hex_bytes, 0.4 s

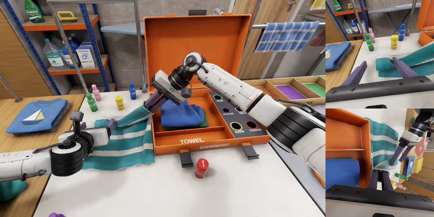R -71 399 421, -67 74 -7, -74 -67 5, 12. L -255 441 398, -15 49 86, 98 -1 17, 99. Base. Head -5 42. Camera 1268, 0 67 74, 100 0 0

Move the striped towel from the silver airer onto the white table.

800800800800800800E5F7FD7698028008008003AD800800800800800
